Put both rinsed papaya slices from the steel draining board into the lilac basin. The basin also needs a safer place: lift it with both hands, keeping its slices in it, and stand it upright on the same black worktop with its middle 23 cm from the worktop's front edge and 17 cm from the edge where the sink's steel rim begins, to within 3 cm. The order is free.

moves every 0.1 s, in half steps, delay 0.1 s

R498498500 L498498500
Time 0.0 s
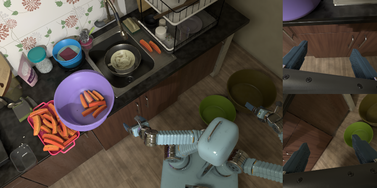C561 R649839409477560577590544493094e691849305 L467832387453561564587518546094e570820354

R498492500 L498494500
R498478498e500482500 L498480498e500482500
R498462498e500464500 L498464498e500464500
R498450500e500454500 L498450498e500454500
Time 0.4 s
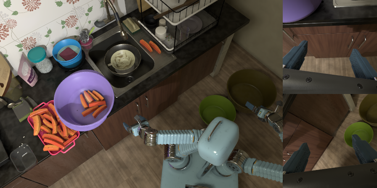C561 R649836409477560577590544493094e691847305 L467829387453561564587519546094e570819354

R500444500e498452502 L500446500e498456500
R500448500e498454502 L498450500e498456500
R498454498e500458500 L498456498e500458500
R498464500e502462498 L498466498e502460500
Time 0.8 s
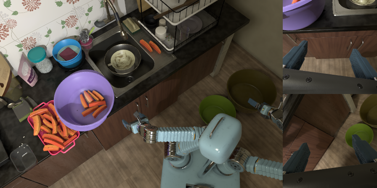C561 R649826409477560577590544493094e690837305 L467819387453561564587519546094e570809354

R498478500e503474495 L498480500e504468499
hold
hold
hold
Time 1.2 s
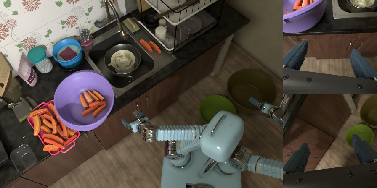C561 R649822409477560577590544493094e691832305 L467815387453561564587519546094e570803354

hold
R471494500499498504464 L492494491499504504474
R443494501500496510500 L484492483496508509500
R413494505499492515500 L475492475495512515500
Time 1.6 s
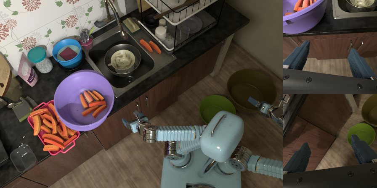C561 R643822409474559577588547494076e690830306 L466814385453560565587522543072e569803352

R395494507498490519500 L468490472494514520500
R387492506498490521500 L465488468492516522500e473490479
R385492505498490523500 L465486466491518524500e472488491
R385492505498490523500 L465488466491518524500e471488485
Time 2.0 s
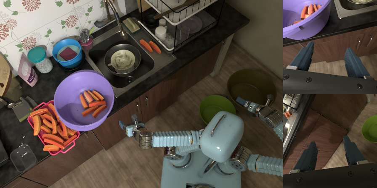C561 R623821411462556574582557498058e688825310 L460813380452557567587536533068e565801348

R385492505498488523500 L465488466492516522500e468488484
R385492505498488523500 L465488466492516522500e467488490
R385490505498488523500 L465486468493518524500e466490484
R384490503498490523500 L465488470493518524500e467494468
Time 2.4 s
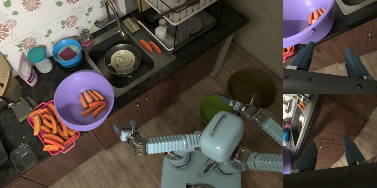C561 R596820412447549569570571503058e682815318 L452810372451552570582554517068e556798344

R384492503500490522500 L464490471492516522500e468498451
R386492500500488522500 L462490473492516522500
R385492498498488523500 L462490475491518524500
R385490496498490521500 L461490479491518524500
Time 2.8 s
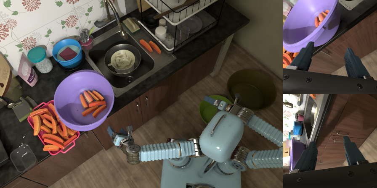C561 R572819412435541564558581507058e672806326 L444808366452548573573568503068e549798334

R387490494500490520500 L460490482493516524500
R388492492500490522500 L458492484493516524500
R392492491498490521500 L458494486492516522500
R413492491499492516500 L465494491493514518500
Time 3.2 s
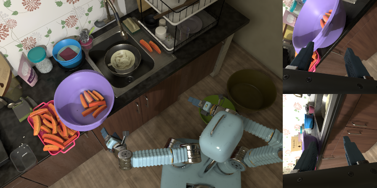C561 R548818411425532559545589509058e659798333 L435807362454545576560579489068e539798328

R433492493501494514500 L475494495495510513500
R445494493500494512500 L481494496496508513500
R447496492498494511500 L479496496496508513500
R447496490498494511500 L477496498496508511500
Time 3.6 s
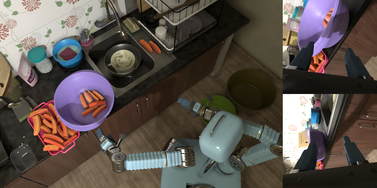C561 R536817409421526556538592511058e652796336 L430806361455543578552584483068e535798325

R445494491500496510500 L475496499496508511500
R445492491500496510500 L477496498496508513500
R443492489500494512500e471498547 L475496499496508513500
R426492486499494516500 L465496501495512517500
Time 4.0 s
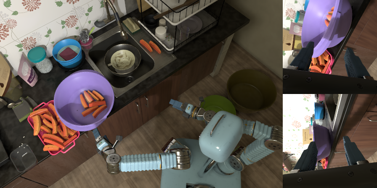C561 R522817407417520552530595511058e644794347 L424806361456542580542588477068e527799323

R405490482498492519500 L454498505492516520500
R391488473498490519500 L447500509490518522500
R393490473498490521500 L445500511493518524500
R396490470500492520500 L445500513493516524500
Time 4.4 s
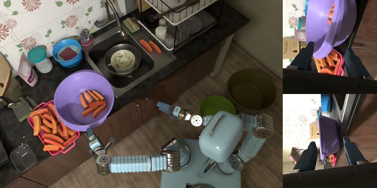C561 R501815402412510547517598511058e631796364 L413807362461540583524591467068e514801321

R396492468500492518500 L446498515493516524500
R398494467500492518500 L445498513493516524500
R397494465500492518500 L444500513493516524500
R397494464500492518500 L444500513493516524500
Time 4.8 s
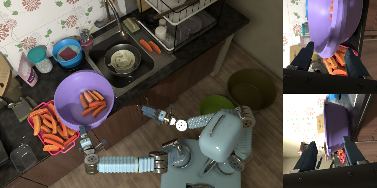C561 R481815397409500542505599510058e616800374 L403807365464539585506592461068e503804321

R396494460500492518500 L445500513493516524500
R398494459500492518500 L447500513493516524500
R400494461499492516500e399546494 L449500512492516522500
R400496461499492516500e399550484 L461498510493512518500
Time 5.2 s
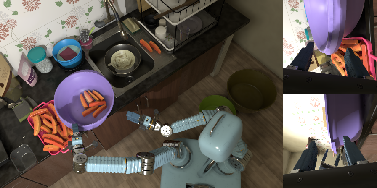C561 R456813388408488536490599508058e589812379 L389808368469538587483588455068e482814322

R404496460499492516500e402558481 L475498507496508513500
R423496471501494514500e419554482 L489498504
R447496478502496510500
R475496487501496506500
